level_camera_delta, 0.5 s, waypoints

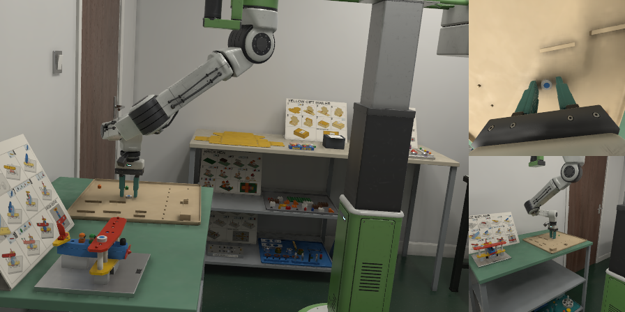R -338 506 1727, 0 100 0, -100 0 -7, 37. Base. Camera 528, 1 20 98, 100 -7 0

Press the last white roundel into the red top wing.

R500504500500500500463 B500500500
